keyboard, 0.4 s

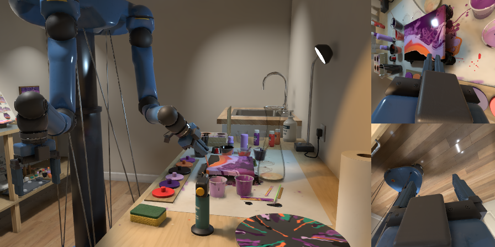R -413 294 791, 0 100 0, -58 0 -81, 94. L 73 293 1164, 63 69 35, -29 63 -72, 9. Base. Camera 426, 0 15 99, 100 1 0

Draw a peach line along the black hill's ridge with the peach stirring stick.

L> d1 s4 q2 x9
